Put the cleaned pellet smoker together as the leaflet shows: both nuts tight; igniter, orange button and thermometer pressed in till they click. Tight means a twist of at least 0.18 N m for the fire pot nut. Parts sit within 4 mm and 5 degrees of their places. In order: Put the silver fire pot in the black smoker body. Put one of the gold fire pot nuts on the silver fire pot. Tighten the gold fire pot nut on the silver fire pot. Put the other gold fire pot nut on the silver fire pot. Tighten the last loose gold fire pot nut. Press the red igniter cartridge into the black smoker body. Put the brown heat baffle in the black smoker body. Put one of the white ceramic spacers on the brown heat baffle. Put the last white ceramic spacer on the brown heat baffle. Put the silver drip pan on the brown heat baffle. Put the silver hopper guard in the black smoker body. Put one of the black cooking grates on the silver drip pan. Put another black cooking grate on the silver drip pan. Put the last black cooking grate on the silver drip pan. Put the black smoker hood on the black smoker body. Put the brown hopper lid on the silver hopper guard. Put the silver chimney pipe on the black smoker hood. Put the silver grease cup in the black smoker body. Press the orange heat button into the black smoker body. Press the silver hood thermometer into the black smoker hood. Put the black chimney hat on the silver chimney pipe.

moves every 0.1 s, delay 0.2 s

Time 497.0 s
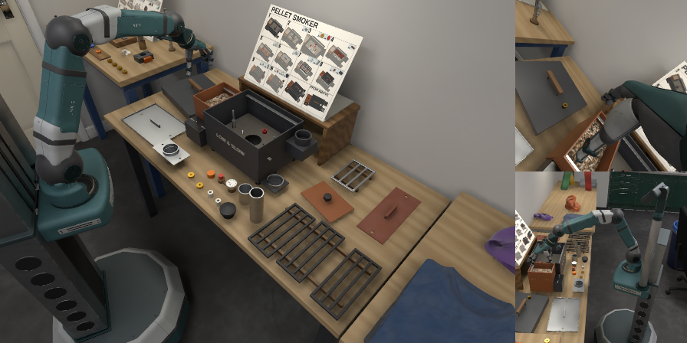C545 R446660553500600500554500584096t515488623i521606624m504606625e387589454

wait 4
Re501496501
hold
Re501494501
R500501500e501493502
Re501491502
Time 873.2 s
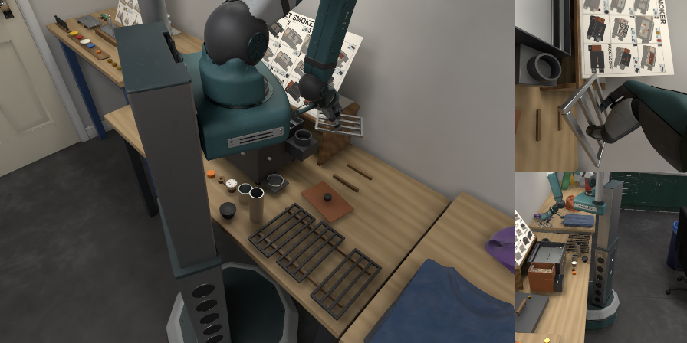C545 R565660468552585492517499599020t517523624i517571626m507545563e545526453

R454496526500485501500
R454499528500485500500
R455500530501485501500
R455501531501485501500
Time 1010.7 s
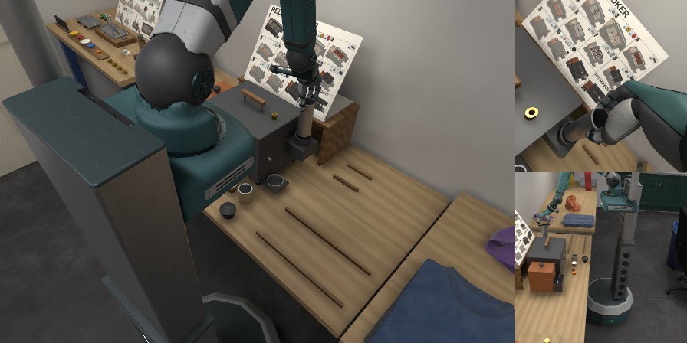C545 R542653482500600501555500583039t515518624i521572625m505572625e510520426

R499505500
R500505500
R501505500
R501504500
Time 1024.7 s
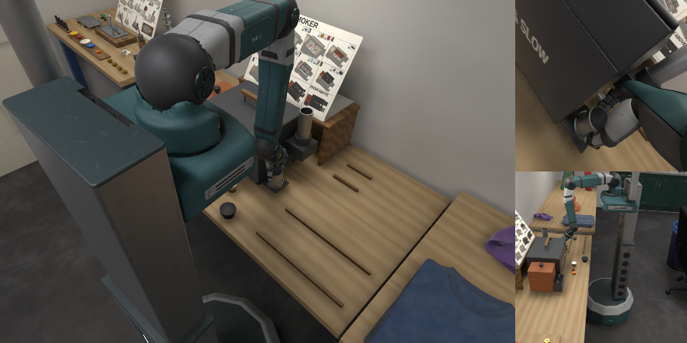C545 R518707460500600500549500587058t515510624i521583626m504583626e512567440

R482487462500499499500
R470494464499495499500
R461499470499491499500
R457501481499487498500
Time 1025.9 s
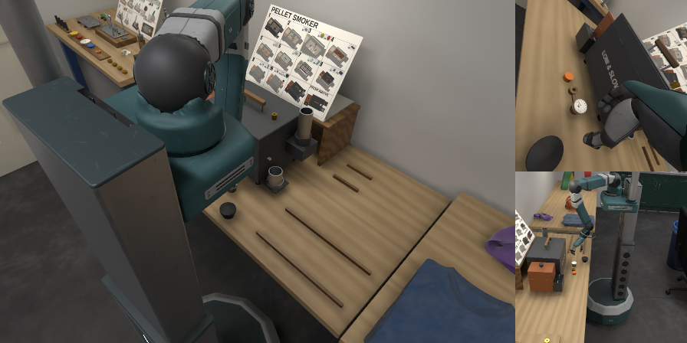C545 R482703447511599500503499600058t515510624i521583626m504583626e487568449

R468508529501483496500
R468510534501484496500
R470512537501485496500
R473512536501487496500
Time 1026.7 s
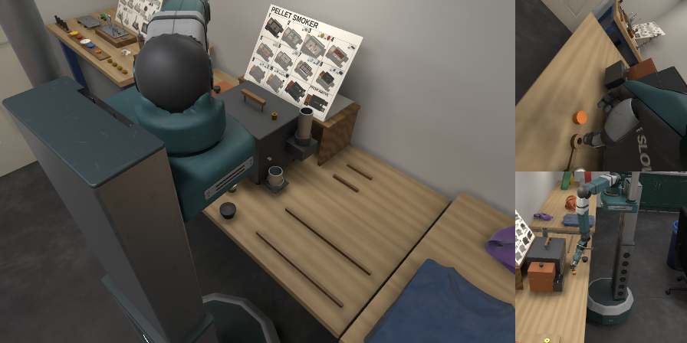C545 R459712474522597509461500592058t515510624i521583626m504583626e462571450

hold
hold
hold
hold
hold
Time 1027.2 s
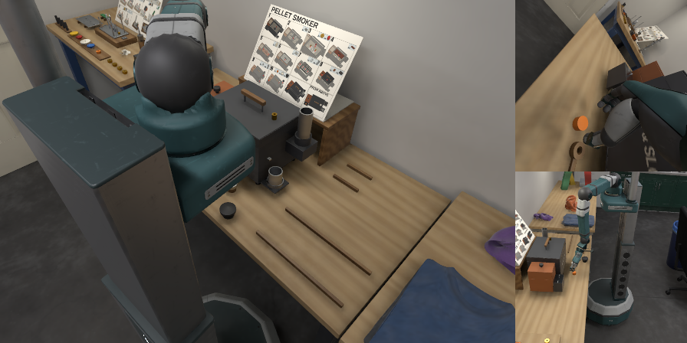C545 R458715475522597510459500591058t515510624i521583626m504583626e461575450

hold
R501509499t500505500i500495500m501495500
R502518498
R502520498m500495500
R501518499t501500500i500499500m500499500
R500516500t501507499i500495499m500497499
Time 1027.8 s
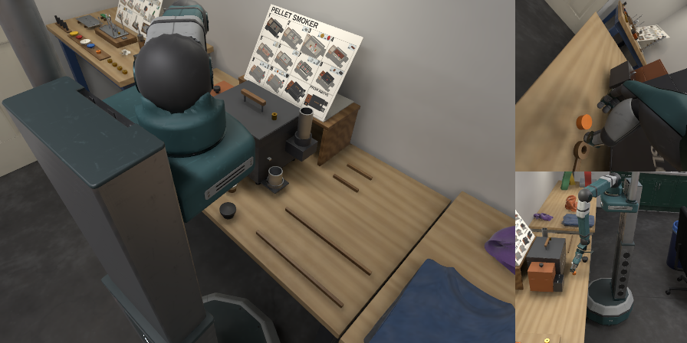C545 R458719475522597510459500591051t515513624i521579626m504579626e461578449

R500513500500500500500t500502500i500498500m500499500
Rt500507499i500495499m500497499
Rt499499500i500501500m500500501
R500500500m500501500
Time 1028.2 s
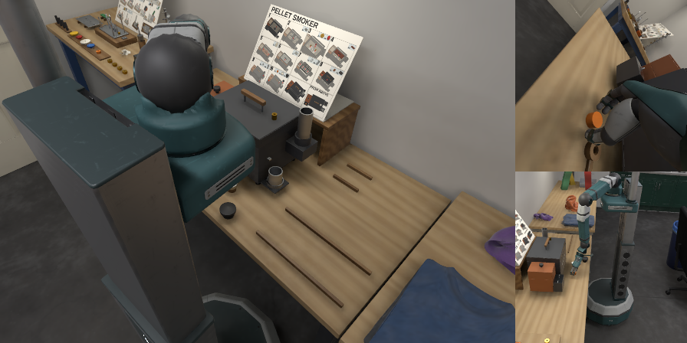C545 R458726475522597510459500591043t516518624i521575625m504576625e461586448

Rm500501500
Rt500504501i500496501m500495500
Ri500496500m500495500
Rt500505500i500495500m500495500
Rt500505500i500494500m500495500
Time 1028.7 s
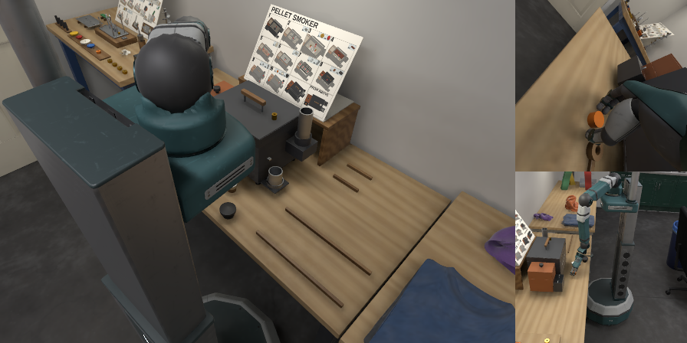C545 R458726475522597510459500591040t515519624i521574626m504574625e461586447

Rt500505500m500495500
Ri500495500m500495500
Rt500505500i500494500m500495500
Rt500501500i500498500m500495500
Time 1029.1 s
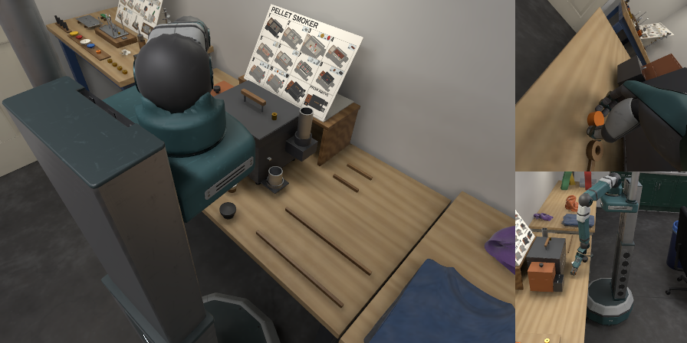C545 R458726475522597510459500591028t515525625i521568626m504568625e461586447

Rt500502500m500499500
Rt501514496i500492497m500497498
Rt502527491i500484495m500494497
Rt504534486i499479492m500490495
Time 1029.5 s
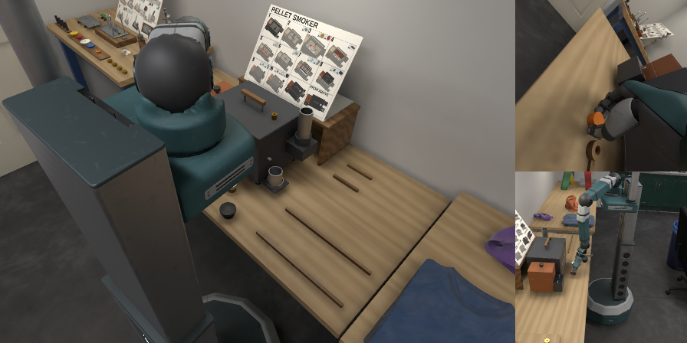C545 R458726475522597510459500591026t515525625i521566626m504565626e461586447

hold
Ri498479492m501488496
Rt503530488i499478492m501488496
hold
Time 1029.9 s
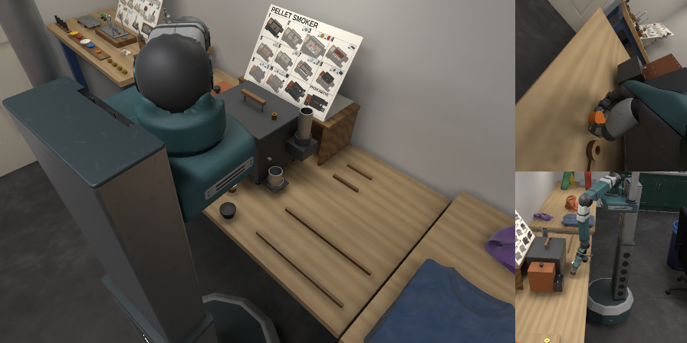C545 R458726475522597510459500591021t515530624i521565625m503565625e461586447

R499497501
R496485505
R491471511500498500500
R485466520500497500500
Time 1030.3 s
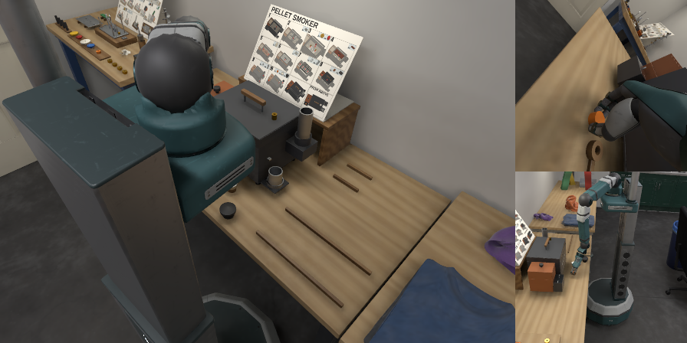C545 R458726475522597510459500591021t515529624i522564625m504565625e461586448

R480468527500496500500
R478470531499496500500
R478471533499496500500
R479472535500497500500
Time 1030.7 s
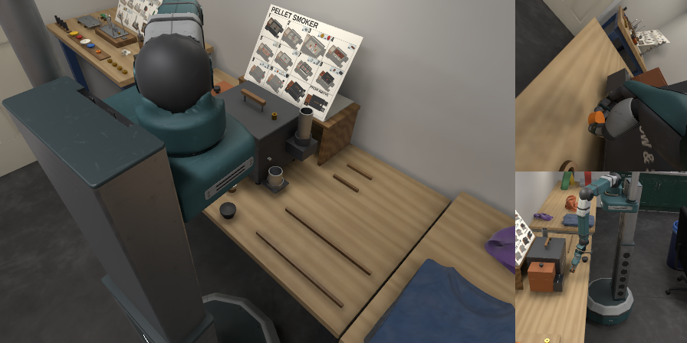C545 R451711485522597511455500589021t515529624i522564625m504565625e456569449

R481474537
R484477540500499500500
R488480542
R495485544500501500500
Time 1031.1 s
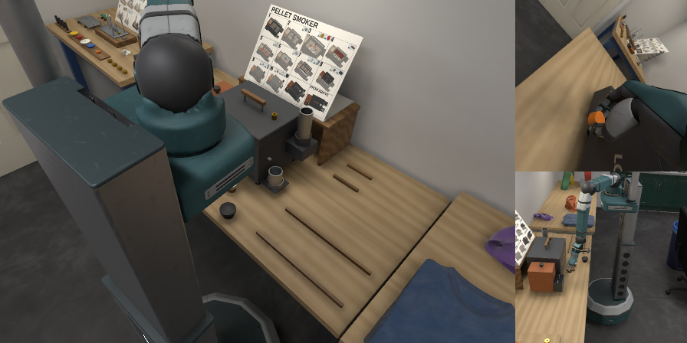C545 R443701499521597511451500587021t515529624i522564625m504565625e454563449

R501492543
R503500533501502500500
R503505522
R502504510
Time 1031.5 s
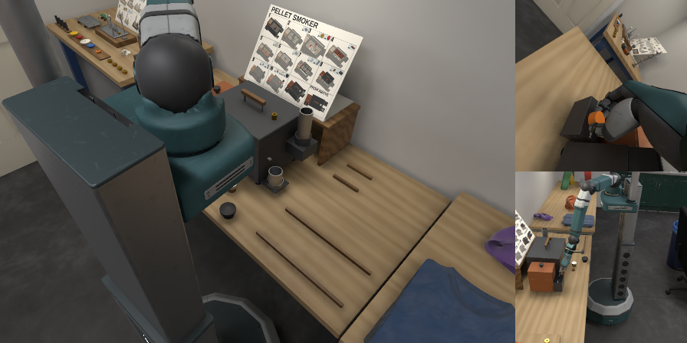C545 R441694520522597511452501588021t515529624i522564625m504565625e455565449

hold
hold
R500500500
hold
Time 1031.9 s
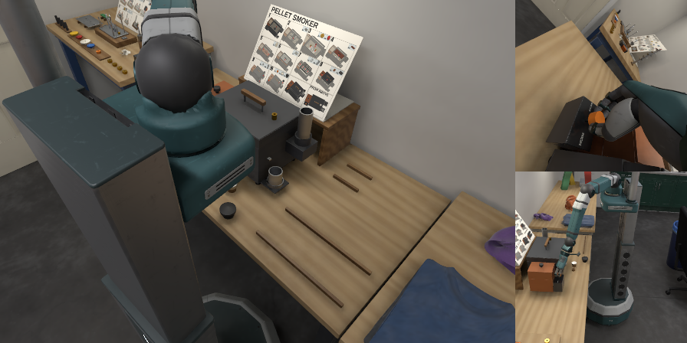C545 R442696524522597511453500588021t515529624i522564625m504565625e455568449

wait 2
R500501500
R500503500
R500505500t505531488m501488495
R500506501
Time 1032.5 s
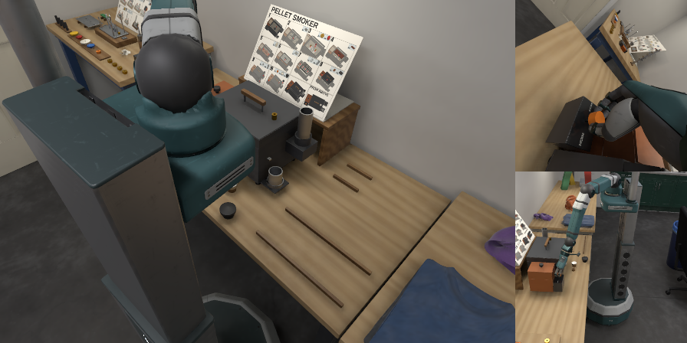C545 R442696524522597512453500588021t515529624i522564625m504565625e455569449

R500506500
R500505500
R500505500
R500504500
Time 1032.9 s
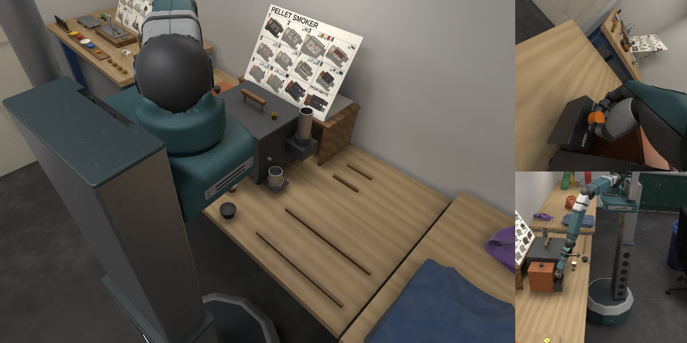C545 R442699524522597511453500588021t516529624i522564625m504565625e455572449

hold
hold
hold
R500501500
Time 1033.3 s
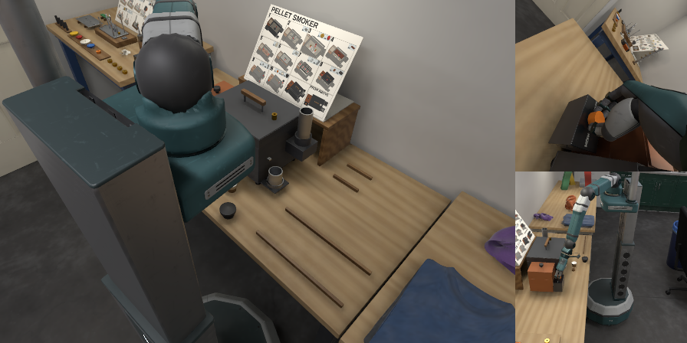C545 R442700524522597512453500588021t516529624i522564625m504565625e455573449

R500504500
R500506500
R500505500
R500506500
R500508499
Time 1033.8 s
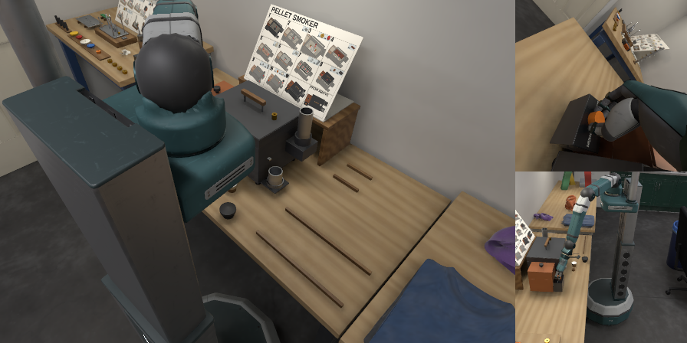C545 R442701524522597512453500588021t516529624i522564625m504565625e455574449

R500509499499500500500
R501510499
Rt503533487i499481493m500491497
hold
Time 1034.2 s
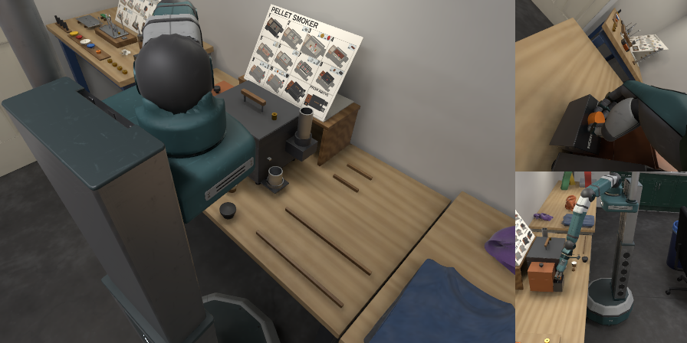C545 R441702524521597512453499588021t516528625i521563625m504564624e455576449

hold
R501506499t502524492i499486495m501493497
R501502499t500507498i500496499m500498499
Rt500499500i500501500m500501500
R501502499t500497500i500503500m500503500
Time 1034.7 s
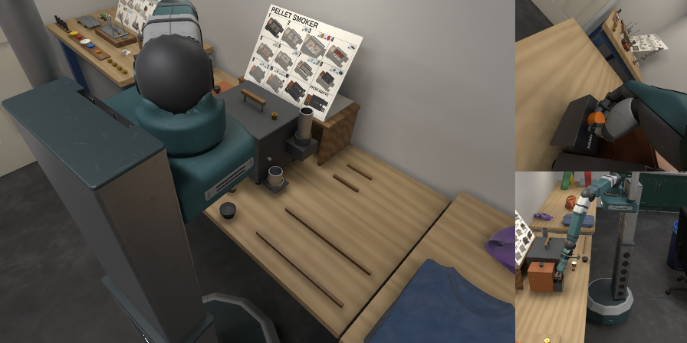C545 R441702524521597512453499588021t516528625i521563625m504564625e455575449

Rt500495500i500505500m500505500
R501499498t500482499i500519500m501518500
R499487493500500501500i500524500m501519500
R497474485500501502500t500489499i500520499m500513500
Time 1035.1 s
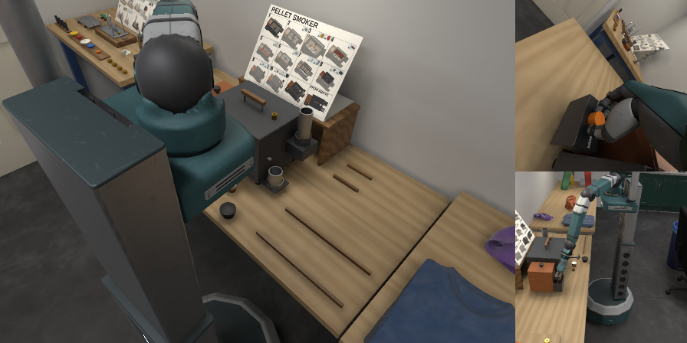C545 R441702524521597512453500588029t516523625i521566625m504568625e455575449

R495477469499501502500t500497500i500505500m500504500
R493487454499501503500i500497500
R494495448498501503500i500495501
R496499447498502504500
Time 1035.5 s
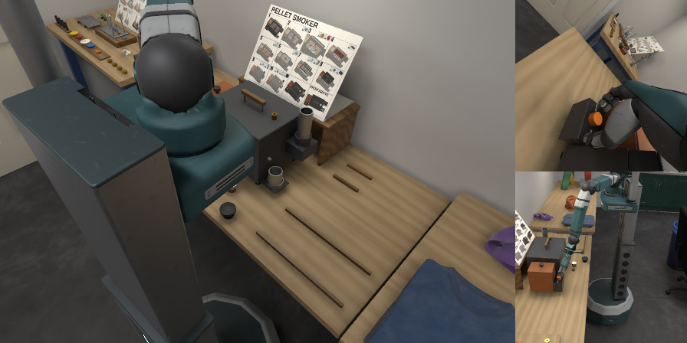C545 R439693514519598511454499589061t515510624i521587625m504584625e454563449

R502502447497504505500
R511505448497507505500
R525508456497511505500
R537512465497515506500
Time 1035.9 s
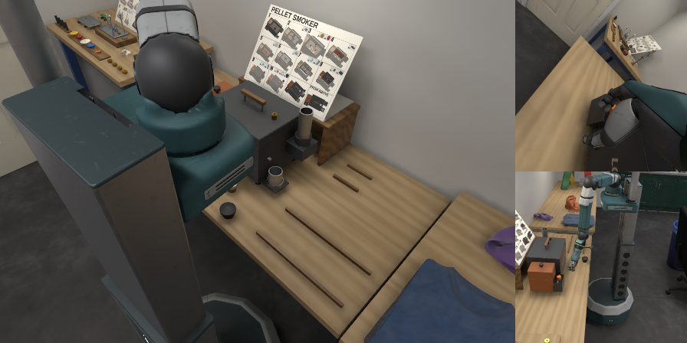C545 R439693491513599508459498591059t515510624i521583625m504584625e451554448

R543514469497516505500
R545515471498516504500
R545515471498516504500
R545515472499516503500
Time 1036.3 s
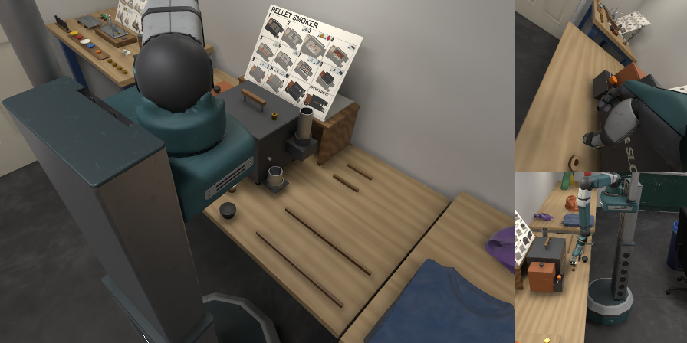C545 R454698475506600502479499598059t515510624i521583625m504584625e458557450

R544515473499516503500
R540516475499515502500
R529516481500511501500
R518514489500507501500
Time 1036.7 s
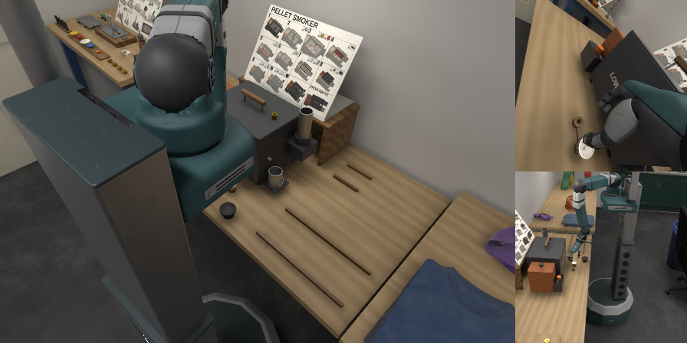C545 R474706461501600500507500600059t515510624i521583626m504584625e477567450

R510508495
R504503498
R502500500500500500500
hold
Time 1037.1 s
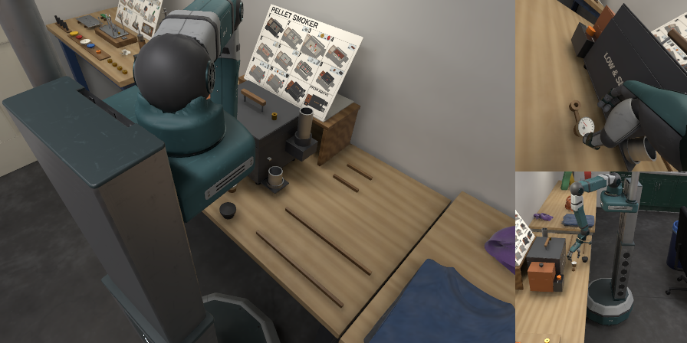C545 R478710458500600500513500599059t515510624i521583626m504584625e481571450

hold
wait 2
R501506500501504503500
R502513499501508505500
R502518498501508505500
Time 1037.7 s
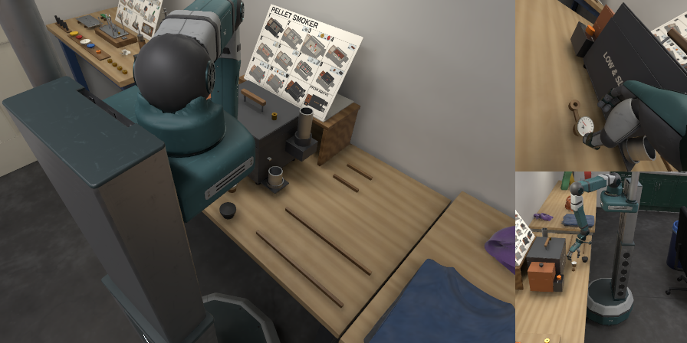C545 R479710458499600500514500599059t515510624i521583626m504584625e482572450

R501520499501507505500
R501520499501505503500
R501519499
R501511499
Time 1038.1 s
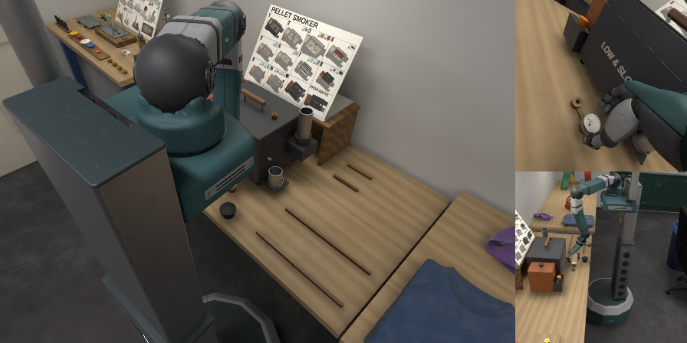C545 R479717458492600502524500597059t515510624i521583626m504584625e482579449

R500503500
hold
R500500500
Rt500505500i500495500m500495500
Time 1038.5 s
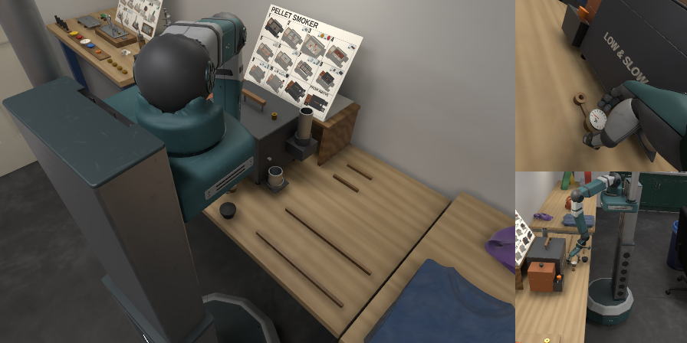C545 R479722458492600502526500597059t515510624i521583626m504584625e482584448

hold
Rt500505500i500495500m500495500
Rt500504500i500495500m500495500
Rt499504500i500495500m500495500
Rt499504500i500495500m500495500
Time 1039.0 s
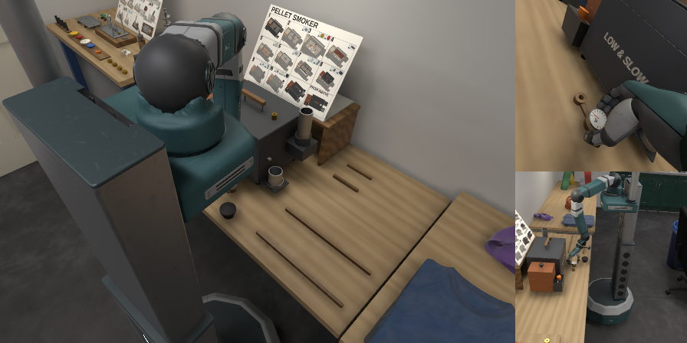C545 R479722458492600502526500597049t516515624i521578626m504579625e483584448

Rt500504500i500494500m500495500
Rt500504500i500494500m500495500
Rt500504500i500497500m500495500
Rt500499500i500500499m500495500
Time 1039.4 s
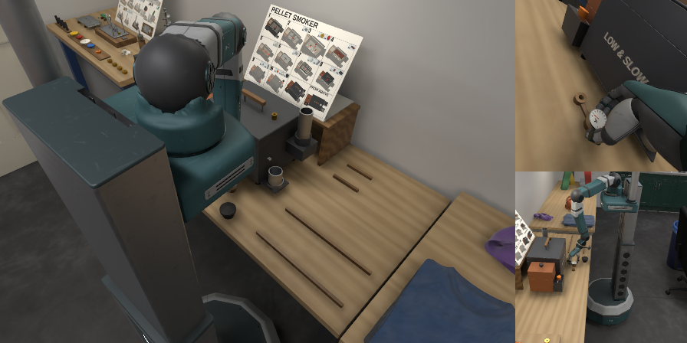C545 R479722458492600502526500597039t515519624i521572626m504572625e483584448

Rt500503500i500496499m500499500
Rt501509499i500493499m500499499
Rt501511498i500492499m500499499
Rm500498499
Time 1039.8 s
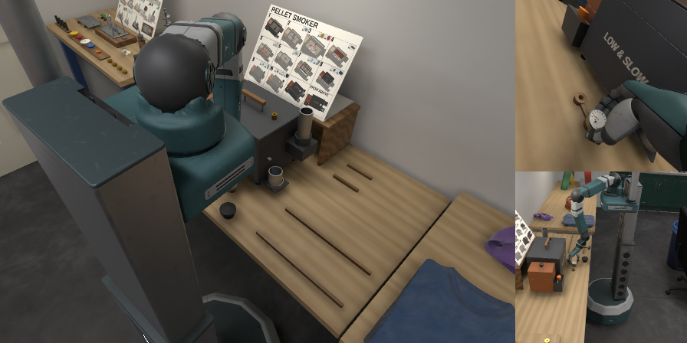C545 R479722458492600502526500597038t515518625i521571625m504570626e483584448

Rt501510498i499492498m500496499
hold
R500497500t501510498
R500482500t500511498
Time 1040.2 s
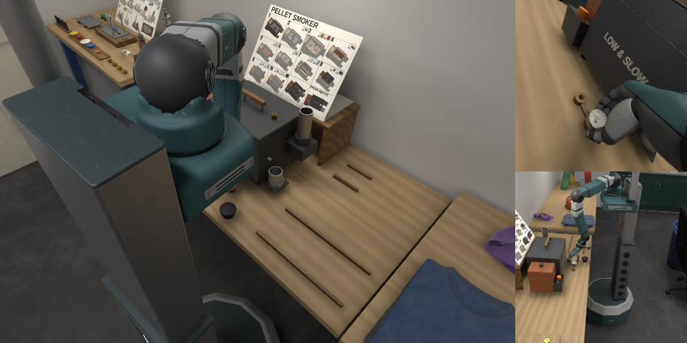C545 R479722458492600502526500597036t515520624i522570626m504571625e483584448

R500466500i500491498
R500456500
R500451500t501513498m500496499
R500449501t501514498i499490498
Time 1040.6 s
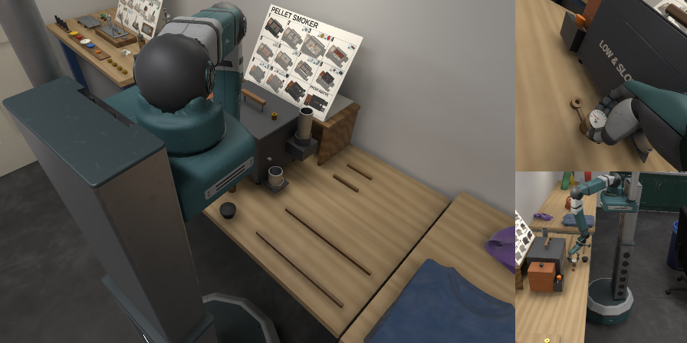C545 R479714458492600502526500597036t515520624i521570625m504570625e483576449

R500449501
R501449501
R502449502
R506451506500502500500
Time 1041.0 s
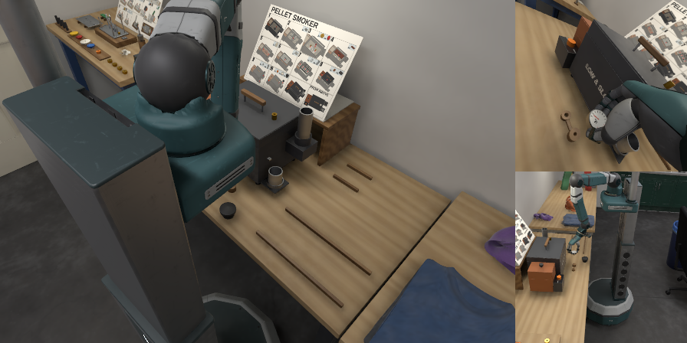C545 R479692458492600503526500597035t515520624i521570625m504570625e483555449

R511454512500503500500
R518460520499504500500
R525467526499506500500
R531474530500507500500
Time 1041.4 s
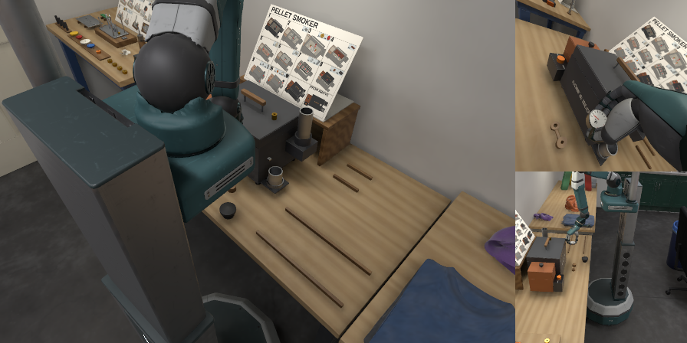C545 R483669462492600503529499596035t515520624i521570626m504570625e485527440

R535479532500507500500
R538483531500507500500
R540486529500507500500
R541490527500507500500
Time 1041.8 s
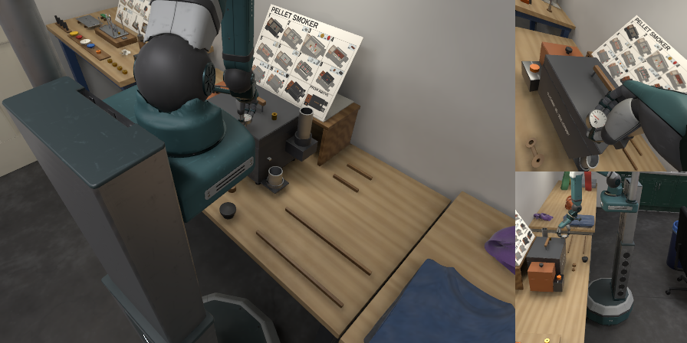C545 R495659473492600503537500593035t515520624i521570626m504570625e489519435

R539495524500506500500
R530502517500504499500
R520507510501503499500
R510506505
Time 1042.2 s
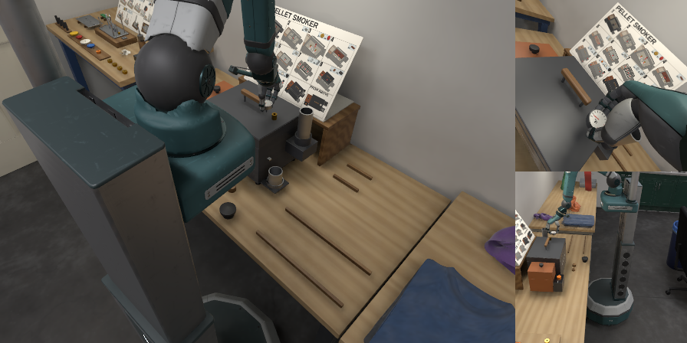C545 R511654485492600503547501588035t515520624i521570626m504570625e496518432

hold
hold
hold
hold
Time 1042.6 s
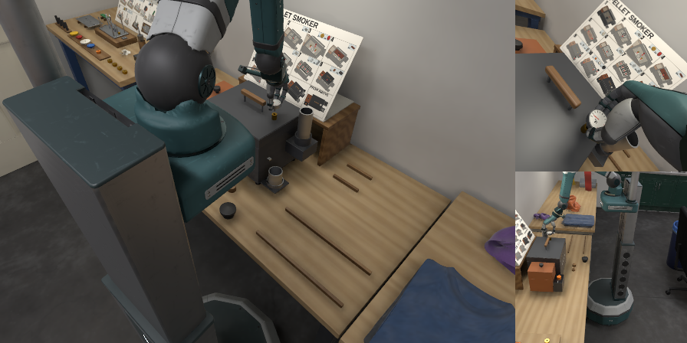C545 R517657488492600504549500587035t515520624i521570626m504570625e499521433

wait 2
R500501499
R500503499
R500505500
R500506500
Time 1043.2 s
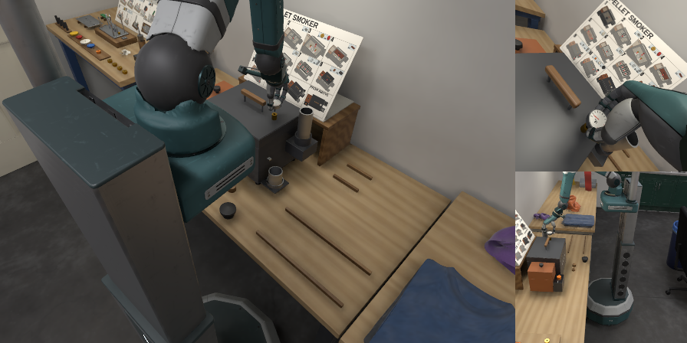C545 R517657488493600505549500587035t515520624i521570626m504570625e499521433

R500505500
R500505499
R500506499
R500506500499499500500
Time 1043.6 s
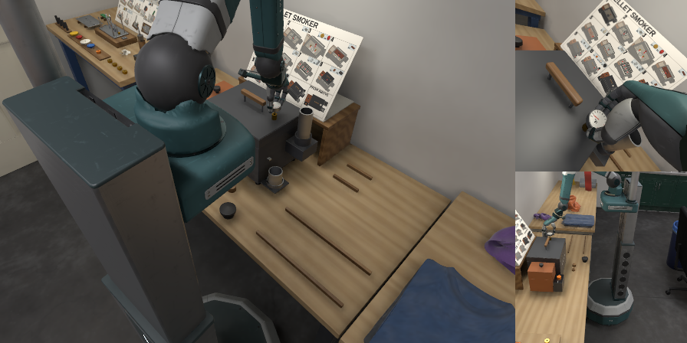C545 R517659488493600505549500587035t515520624i521570626m504570625e499524434

R500505501499498499500
R500503500499497498500
R500502500499495497500
R500501500499495497500
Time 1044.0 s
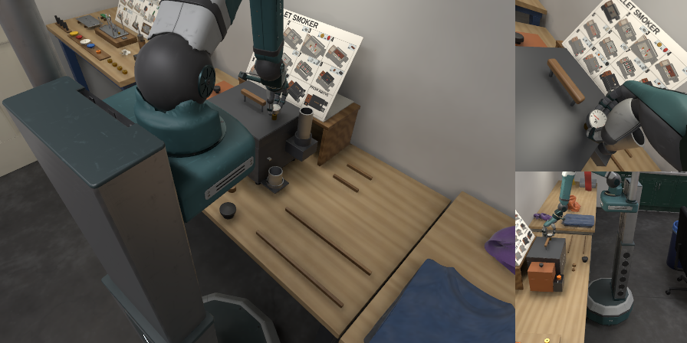C545 R517662488494600503547500588035t515520624i521570626m504570625e500525435

R499501500498495497500
R499501500498494496500
R499500500499494496500
R499500500499495496500
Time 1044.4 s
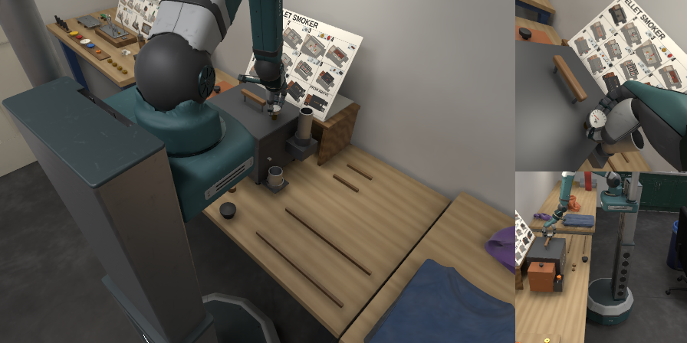C545 R517662488498600501540500591035t515520624i521570626m504570625e499525436

R500500500499495497500
R500500500498494496500
R499501500498494496500
R499501500499495497500
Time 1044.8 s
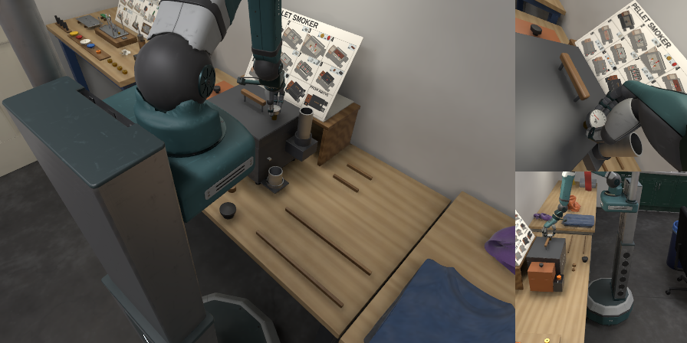C545 R517662488504600499533500594035t516520624i521570626m504570625e499525436

R500500500499495497500t499514497m501496499
R500500500
R500500500500499499500
hold
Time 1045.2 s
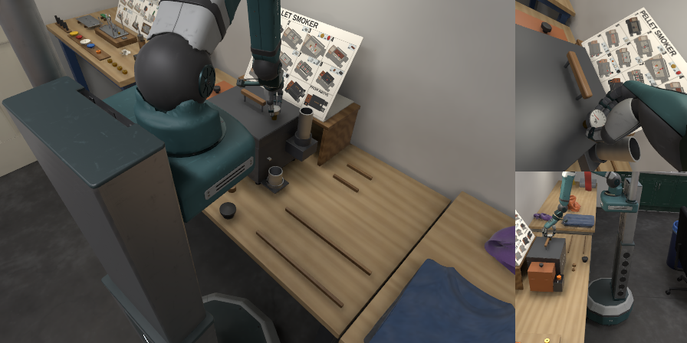C545 R516662488509600497526500597035t516520624i521570626m504570625e498525436

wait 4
Rt499521495i499485496m500493497
Rt500532490i499479493m500489496
R501501500t500533489i499478493
R501503499t501533489i499477493m501489496
R501505499
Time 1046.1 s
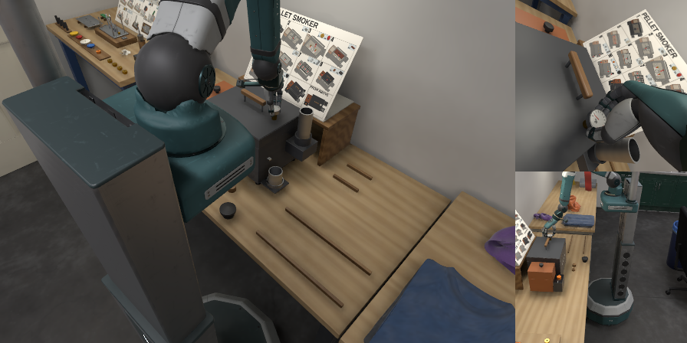C545 R516662488509600498525500597034t515521624i521569625m504569625e498526436

R501507500m501488496
R501508500
R501508499
R501508499
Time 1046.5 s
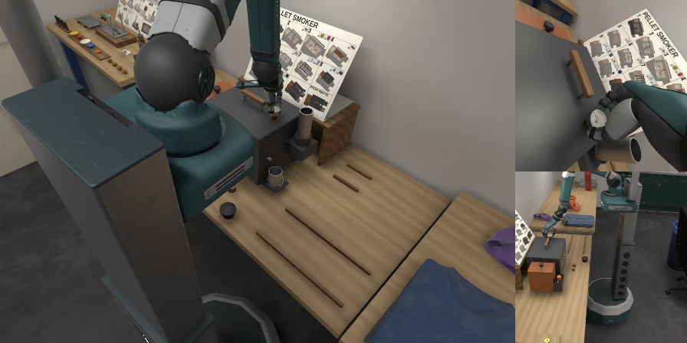C545 R516664488509600498525500597034t514521624i522569626m504569625e498527437

R501508499
hold
Rt504533489m500489496
hold
